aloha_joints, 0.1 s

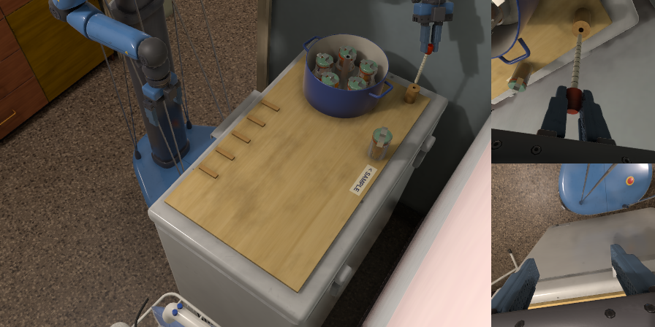R joints 0 -44 139 0 -95 0, 174 -215 953, 0 0 -100, 0 100 0, 94. L joints 21 44 59 29 -90 -67, 715 337 1077, 35 -39 -85, 76 65 1, 19. Torso joints 807. Base. Camera 921 -814 2000, -35 46 -82, 80 59 -1
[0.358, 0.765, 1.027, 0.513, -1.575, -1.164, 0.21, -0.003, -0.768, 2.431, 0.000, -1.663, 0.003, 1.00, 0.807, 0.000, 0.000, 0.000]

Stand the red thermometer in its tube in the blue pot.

[0.349, 0.701, 1.270, 0.499, -1.698, -0.999, 0.00, -0.001, -0.770, 2.431, 0.000, -1.661, 0.001, 1.00, 0.806, 0.000, 0.000, 0.000]
